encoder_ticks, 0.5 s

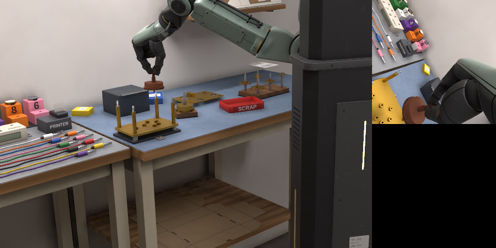R joints -68 -2 121 -29 -79 8, 352 394 192, 34 -12 -93, 64 76 14, 0, tips 19 45 148, 22 66 150, 8 54 76, -14 52 67. Torso joints 809. Base. Camera -1269 537 510, 95 -14 -29, -15 -99 -4
1274,2025,3422,1719,1149,2136,0,19,45,148,22,66,150,8,54,76,-14,52,67,809,0,0,2048

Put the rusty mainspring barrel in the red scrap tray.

1503,1921,3491,1871,1259,1954,0,21,59,143,25,52,145,8,53,76,-14,52,67,809,0,0,2048
